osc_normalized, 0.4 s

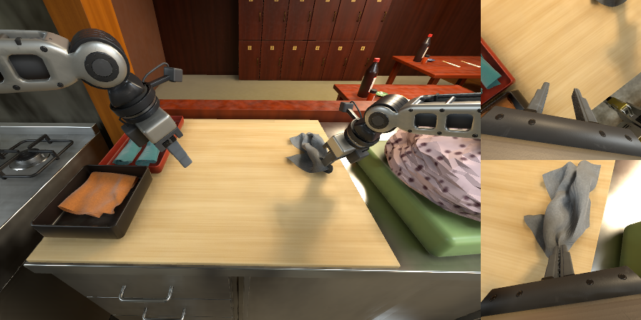R 567 -250 42, 38 17 -91, 40 -91 0, 2. L 460 129 151, 22 -26 -94, -76 -65 0, 45. Base. Head 0 40. Camera 125 0 416, 77 0 -64, 0 -100 0

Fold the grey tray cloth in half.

[-0.315, 0.110, 0.003, -0.026, 0.063, -0.038, 0.95, 0.000, 0.000, 0.000, 0.000, 0.000, 0.000, 0.18, 0.000, 0.000, 0.000, 0.000, 0.000]
